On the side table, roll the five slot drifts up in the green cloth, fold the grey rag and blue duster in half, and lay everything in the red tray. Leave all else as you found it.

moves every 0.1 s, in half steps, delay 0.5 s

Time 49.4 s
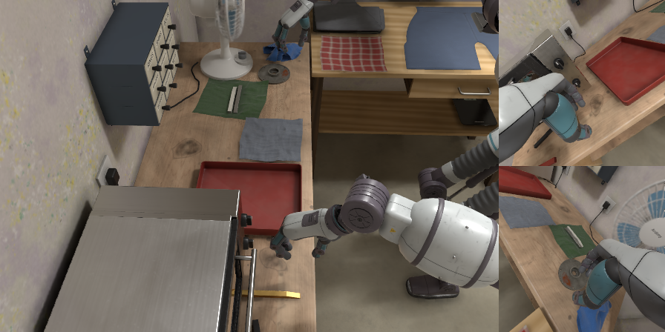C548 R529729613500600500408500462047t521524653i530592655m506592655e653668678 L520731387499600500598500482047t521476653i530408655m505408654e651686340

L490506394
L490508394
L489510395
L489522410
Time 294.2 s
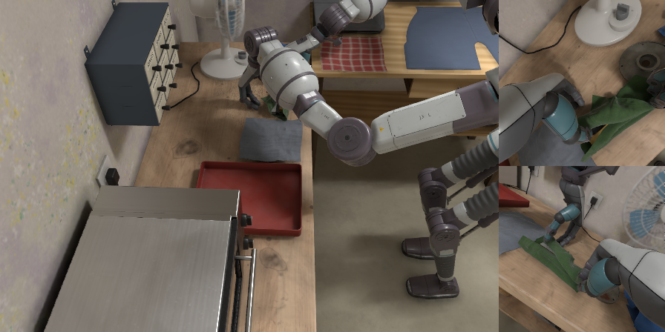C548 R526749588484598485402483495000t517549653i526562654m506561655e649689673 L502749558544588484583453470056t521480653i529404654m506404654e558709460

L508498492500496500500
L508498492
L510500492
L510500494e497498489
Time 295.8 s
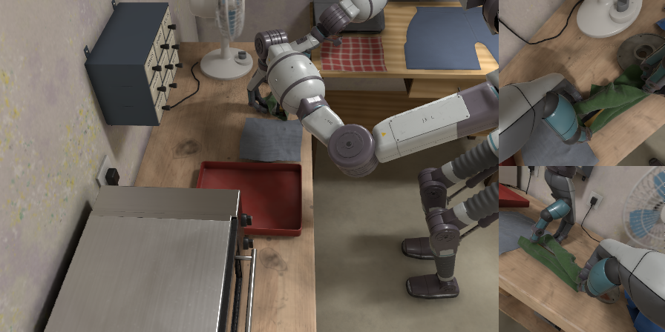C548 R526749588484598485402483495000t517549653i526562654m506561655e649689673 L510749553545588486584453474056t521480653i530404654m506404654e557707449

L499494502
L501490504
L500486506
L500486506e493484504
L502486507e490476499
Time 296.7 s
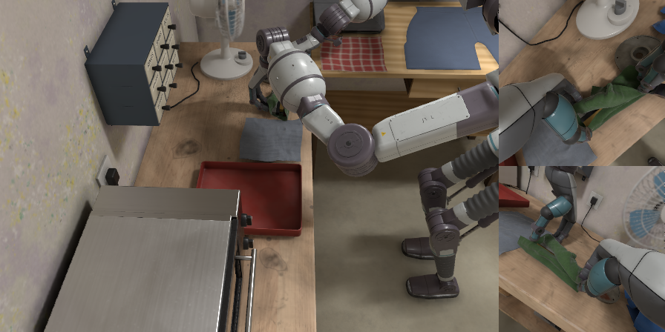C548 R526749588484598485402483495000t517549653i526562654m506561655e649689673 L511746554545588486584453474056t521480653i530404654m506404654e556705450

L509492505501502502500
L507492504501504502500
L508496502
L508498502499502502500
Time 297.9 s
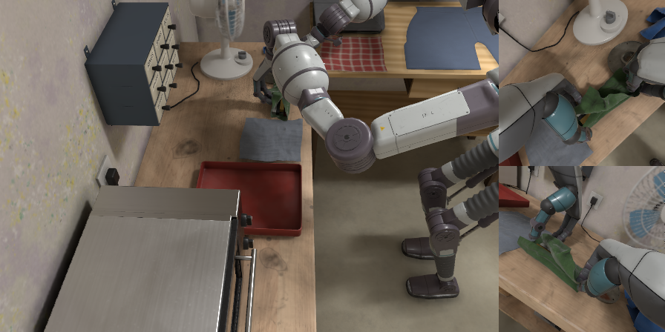C548 R526749588484598485402483495000t517549653i526562654m506561655e649689673 L514742557541590485585456471056t521480653i530404654m506404654e554701449

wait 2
L499500504501504498500
L500500506499508496500
L500500508499512496500
L501500511499516496500
L501500513498516493500
L501500513498516493500
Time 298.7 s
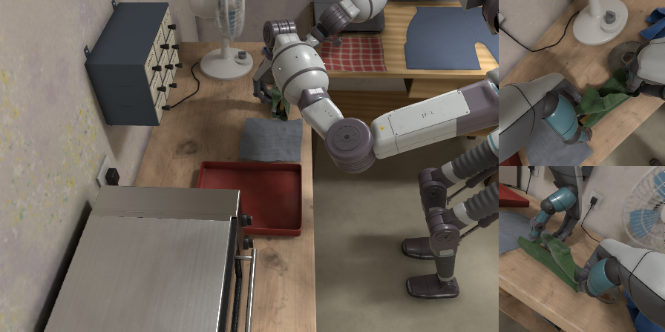C548 R526749588484598485402483495000t517549653i526562654m506561655e649689673 L514742557542590485584456470056t521480653i530404654m506404654e554701449

L501500513497518495500
L503500513499518496500
L503498513499518498500
L503498511499518498500
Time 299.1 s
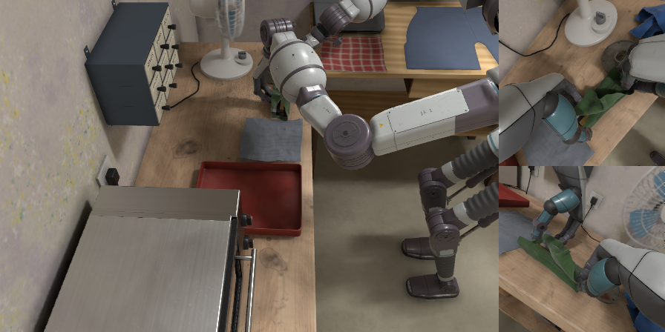C548 R526749588484598485402483495000t517549653i526562654m506561655e649689673 L515742559543588480579452462056t521480653i530404654m506404654e553699453

L503498511499516498500
L502500509499514498500
L500500506499510498500
L501500504500506500500
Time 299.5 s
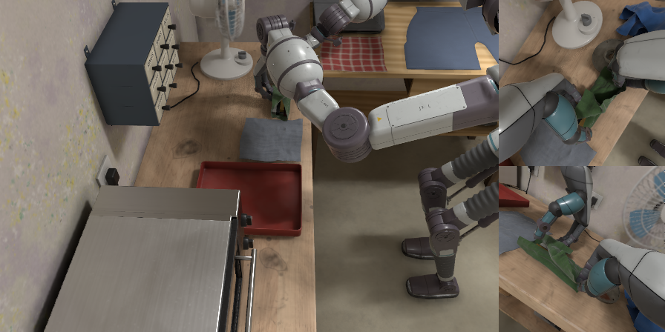C548 R526749588484598485402483495000t517549653i526562654m506561655e649689673 L515742561543586472572449453056t521480653i530404654m506404654e553698457

L501500502500504500500
hold
hold
hold
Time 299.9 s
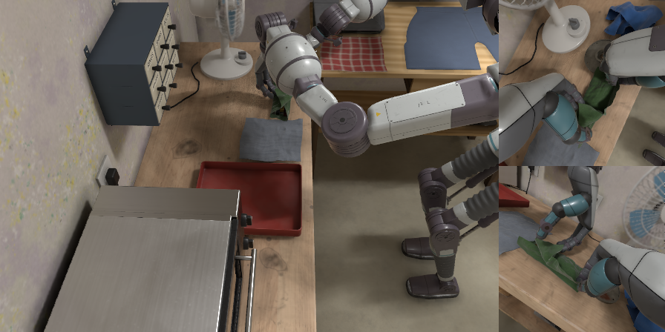C548 R526749588484598485402483495000t517549653i526562654m506561655e649689673 L516741563541585467566447446056t521480653i530404654m506404654e552697460

hold
hold
hold
hold
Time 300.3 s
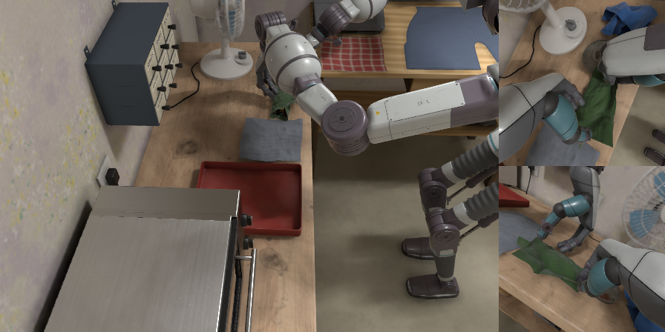C548 R526749588484598485402483495000t517549653i526562654m506561655e649689673 L516741563541585466565447445056t521480653i530404654m506404654e552696460

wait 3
L500500500501498502500t500502500i500497500m500497500
L501500498505494504500t500506500i500494500m500494500
L501500496509490506500t500509500i500491500m500491500
L504500495510488509500t500511500i500489500m500490500e503510466
L504498495513486512500t500510500i500490500m500491500
L504498495515484514500
L504500495517482515500
L505502495517482515500
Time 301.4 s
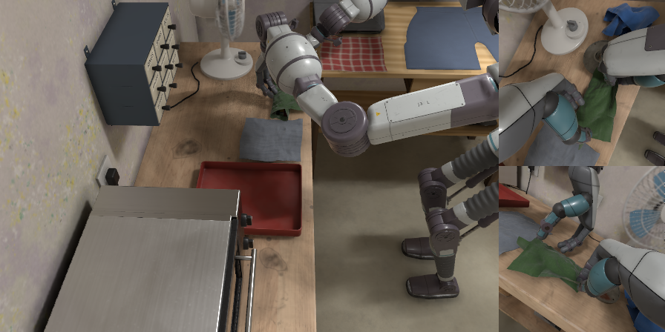C548 R526749588484598485402483495000t517549653i526562654m506561655e649689673 L516741563540586469567449446064t521484653i530400654m506400654e553698458

L504502493517482515500
L505502495517482515500
L505502495517482515500
L505504495515482514500
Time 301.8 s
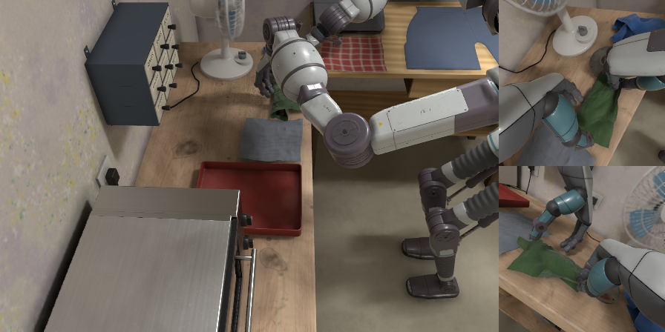C548 R526749588484598485402483495000t517549653i526562654m506561655e649689673 L516741563535592482577461449085t521495653i530389654m506390654e555702449

L504504495517484515500
L504506495517484515500
L505508495517482513500
L505510495515482512500
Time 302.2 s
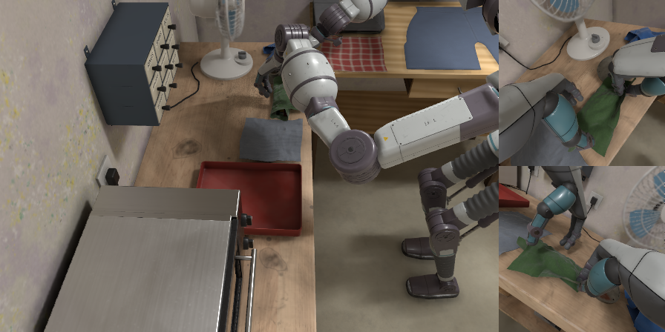C548 R526749588484598485402483495000t517549653i526562654m506561655e649689673 L517741562525597499587477456086t521495653i530389654m506389654e558708440

L504520495513486512500
L505528497512490509500e524526480
L505530497509492505500
L501522498507494504500
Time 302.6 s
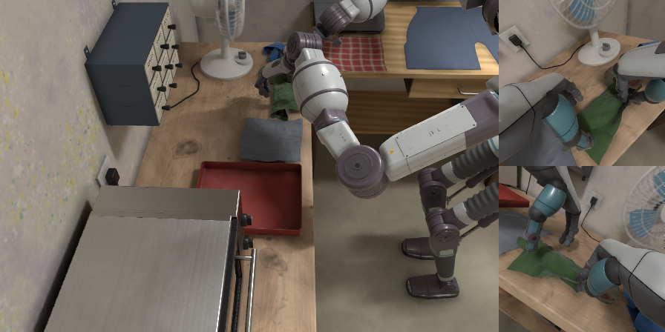C548 R526749588484598485402483495000t517549653i526562654m506561655e649689673 L517742562514598513594491466086t521495653i530389654m506389654e563714434

L502520499505496504500
L502512501503498503500
L500508500
hold
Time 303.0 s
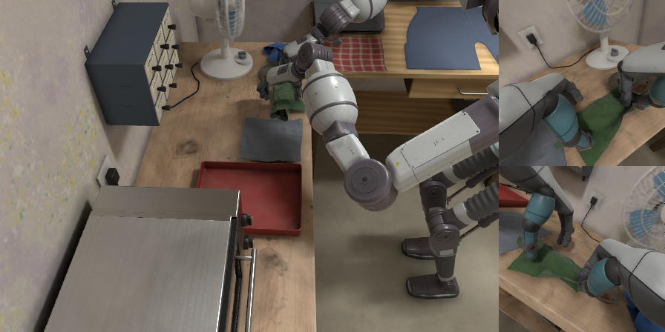C548 R526748588484598485402483495000t517549653i526562654m506561655e649689673 L517746561505597524597501475086t521495653i530389654m506389654e568720430

L500500500
hold
hold
L500502500
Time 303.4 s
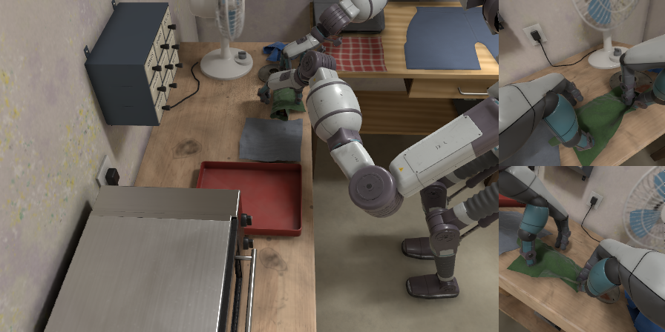C548 R526749588484598485402483495000t517549653i526562654m506561655e649689673 L517750561503596527597504477086t521495653i530389654m506389654e570723429

L500506500
L500506500
L500506500
L500506500
L500506500
L500506500
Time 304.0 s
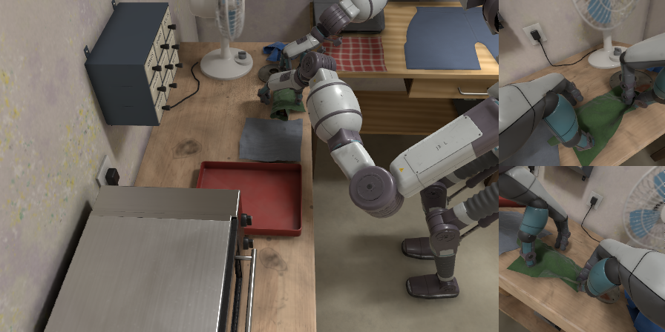C548 R526749588484598485402483495000t517549653i526562654m506561655e649689673 L517750561503596527597504477086t521495653i530389654m506389654e570723429

L500506500
L500500500
hold
hold
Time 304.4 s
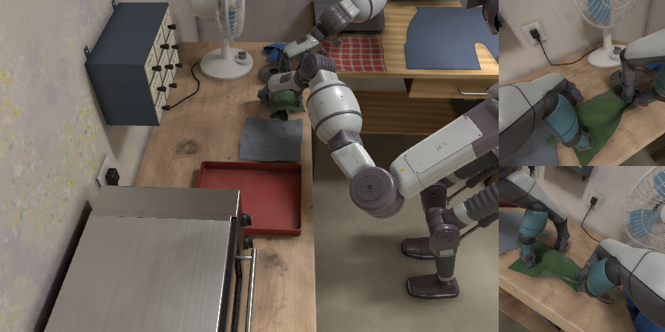C548 R526749588484598485402483495000t517549653i526562654m506561655e649689673 L517751561503596527597503477086t521495653i530389654m506389654e570724428

hold
hold
hold
R501500498 L501502498m499499500
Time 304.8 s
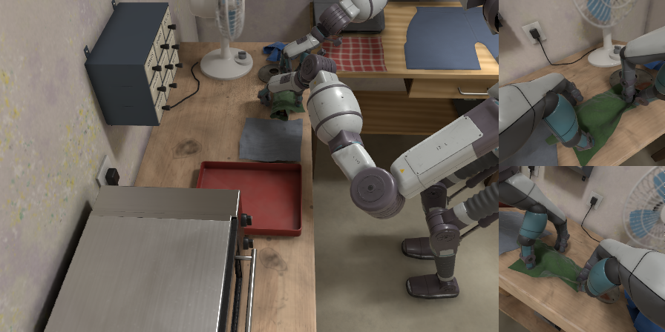C548 R526749588484598485402483495000t517549653i526562654m506561655e649689673 L517752561503596527597504477086t521495653i530389654m506389654e571724428

R503502497 L501502496
R505502495498500499500 L502502494
R506504493 L500502492
R505504491496500501500 L501502490m500500501
R505504491496500501500 L501502490
R504504493496500499500 L500502492
R504504493496500499500 L500502492
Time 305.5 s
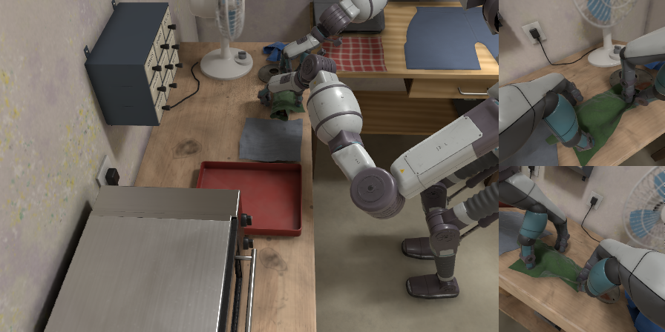C548 R527749588484598485402483495000t517549653i526562654m506561655e649689673 L518752561503596527597504477087t521496653i530389654m506388654e571724428

R504504493494498498500 L501502490m499501500
R505504491 L501502490
R505504491496500501500 L501502490m499502500
R505504491496500501500 L500502492
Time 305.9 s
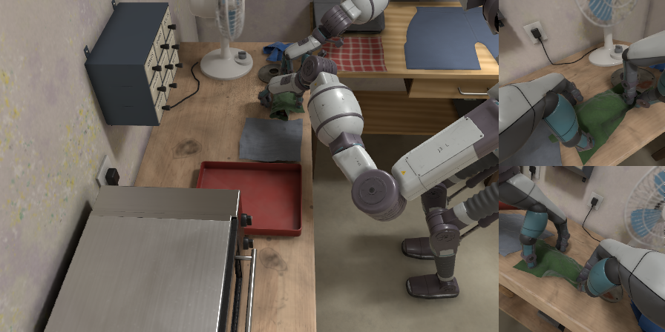C548 R528749586484597482402482495000t517549653i526562654m506561655e650689673 L518752559502596527597504477087t521496653i530389654m506388655e571724426

R502502494496500499500 L500502492
R501502496496500499500 Lm500501500
hold
hold
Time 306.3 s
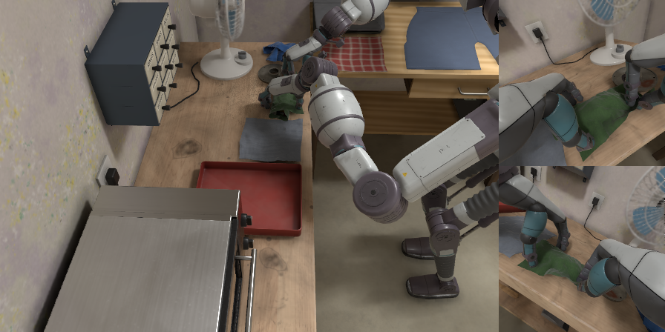C548 R529750584485597479402483495000t517549653i526562654m506561655e650690673 L518752557502596527597504477087t521496653i530389654m506388655e572724425

L501502498
hold
Lt501497500i499503500m500502500
L498502499501498498500t501493500i499506500m500505500
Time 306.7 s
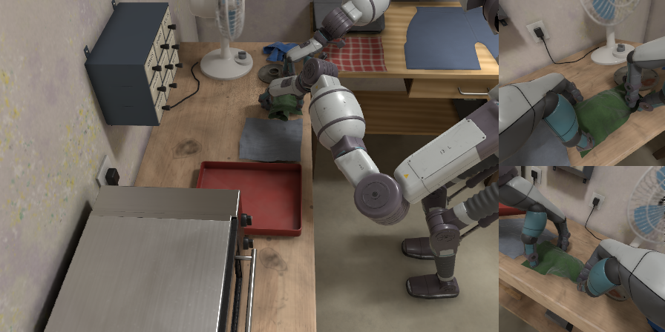C548 R529751583485596477402483495000t517548653i526562654m506561655e651690673 L518752556502596527597504477087t521496653i530389654m506389655e572724423

Lt500490500i500509500m500509500
L498502501501498496500t500489500i500510500m500511500
L498502501500498494500t500489500i500511500m500512500
L493502502500496494500t500490500i500511500m500512500
L493502502499496496500t500491500i500512500m500512500
L493504502t500491500i500512500m499512500
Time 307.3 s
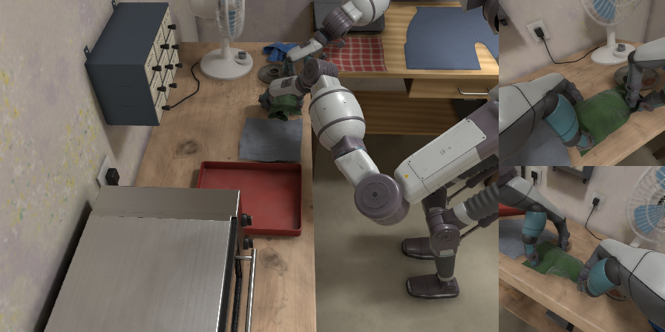C548 R529751583484596476402483495000t517548653i526562654m506561655e651690673 L518752556503596528597504478079t522491653i530393654m506391654e572724423

L495504503499498496500t500491500i500512500m499512500
Lt500499500i500502500m500501500
Lt500492499i500505499m500504499
L502508501500500500500t500490498i500505498m500504498
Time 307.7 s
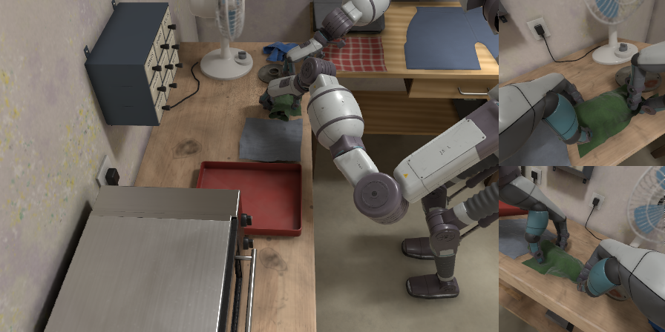C548 R529751583484596476402483495000t517548653i526562654m506561655e651690673 L516751556505596528598501480053t522478653i530405655m506404654e572724425

Lt500490499i500506499
hold
hold
hold
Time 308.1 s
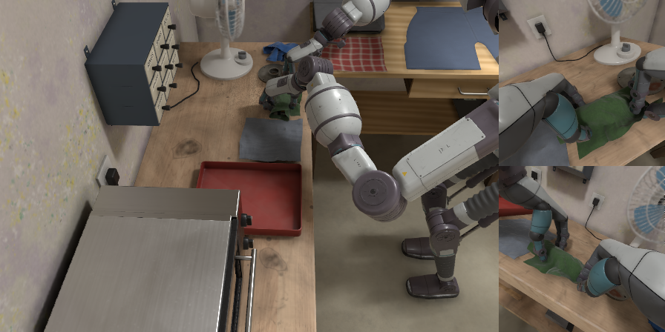C548 R529751583484596476402483495000t517548653i526561654m506561655e651690673 L516751556506596527598500481050t521480654i530411655m506409655e571724426

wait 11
R500498500t506521492i503486494m500495496
R500496500t504497499i503506501m499514500
R498492499501498498500t503469501i502536502m499537501
R498490499501498496500t504463501i500543501m500543501
R496486499501498496500t501461500i500540499m501529500
R496486499501498496500t500479499i500522498m501523498
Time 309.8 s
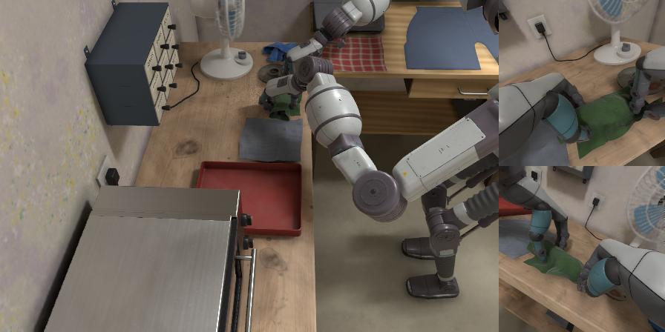C548 R529751583484596476402483495000t517548653i526561654m506561655e651690673 L516751556506596528598500481049t521479654i530411655m506409655e571724425

R492486498502498494500
R490484497502498494500i500503499m500505499
R488486497502496494500
R488490497502494494500i500499500
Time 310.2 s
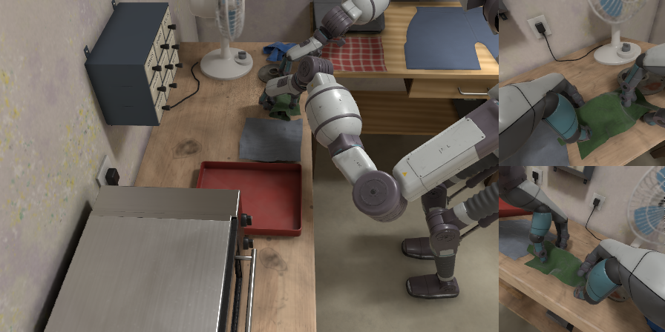C548 R530749583486596477401484494045t521525655i530590657m505591656e650689673 L516751556505596528598500481048t522479654i530411655m506409655e571724425

R486494496502494494500
R485496496504494495500t500501500
R483496495504494495500
R483496495504494495500
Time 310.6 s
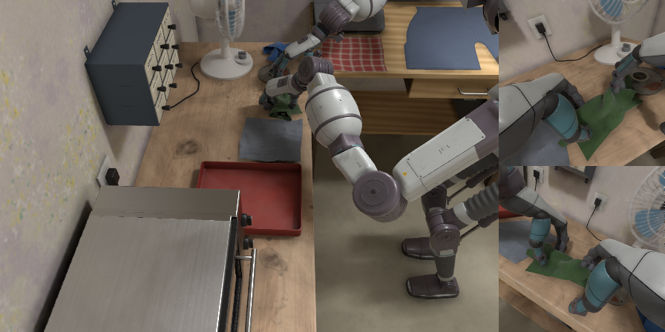C548 R528745582490597478401488492087t521504654i530612655m506613654e647689672 L516751556505596528598500481048t522479654i530411655m506409655e571724425

R485498496501494496500
R486500496501494496500
R486502496504494495500
R486502496504494495500
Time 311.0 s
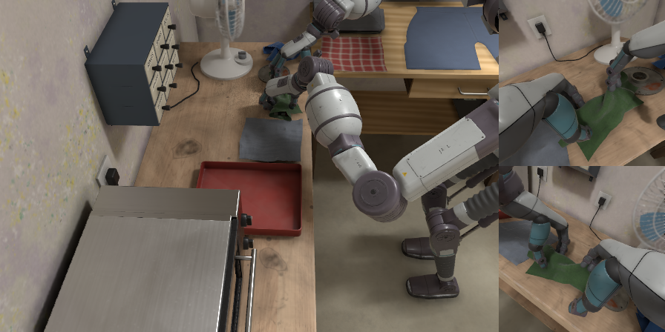C548 R526744581495598479401492488086t521504653i530611655m506612654e642690671 L516751556505596528598500481048t522479654i530411655m506409655e571724425

R488504497504494495500
R488506497503494497500
R488506497503494497500
R490506497504494495500
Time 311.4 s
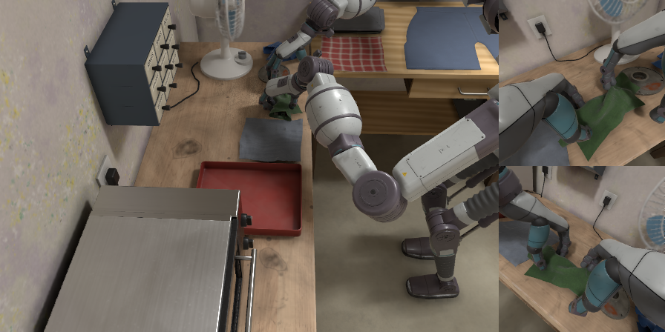C548 R523744580499598480402496483086t521505653i530611655m506612654e638691669 L516751556505596528598500481048t522479654i530411655m506409655e571724425

R492508498504494495500
R494510500503494497500
R494514500502496499500
R494518498502498499500
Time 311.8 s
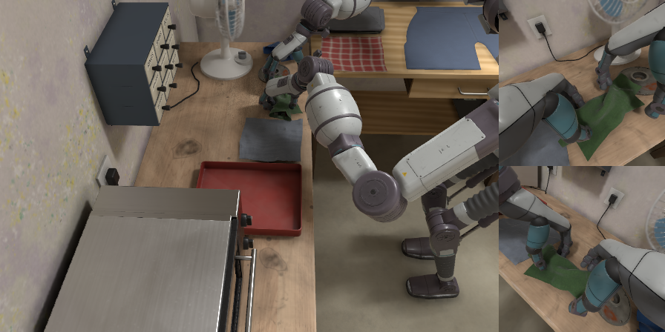C548 R521744580503598483402499479086t521505653i530611655m506612654e634692667 L516751556505596528598500481048t522479654i530411655m506409655e571724425

R496518499
R498516501e498498499
R499514502
R500510500
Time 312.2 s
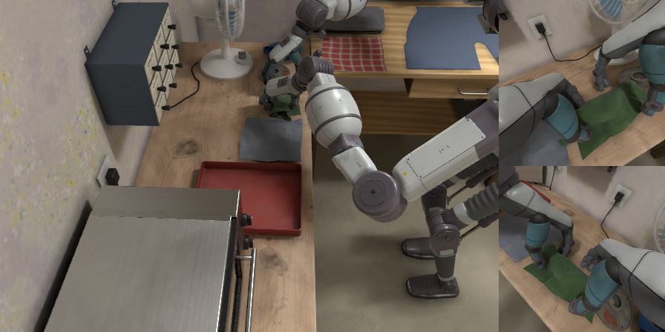C548 R519746580507599485403503474086t521505653i530611655m506612654e631693666 L516751556505596528598500481048t522479654i530412655m506409655e571724425

hold
hold
hold
R498498501499500502500
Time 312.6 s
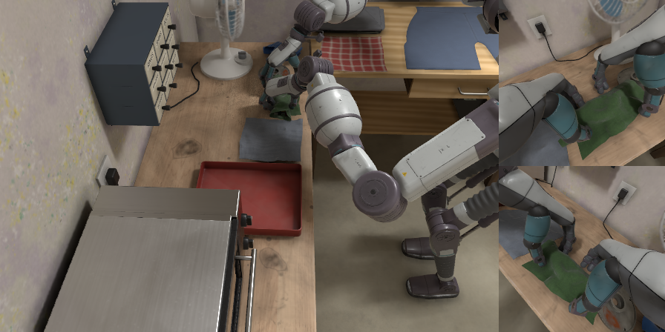C548 R519749579508599486404504474086t521505653i530611655m506612654e631694665 L516751556505596528598500481048t522479654i530412655m506409655e571724425

R496496501
R496496501499500504500
R494494498498500506500
R492496498498500508500
R490498497496500505500
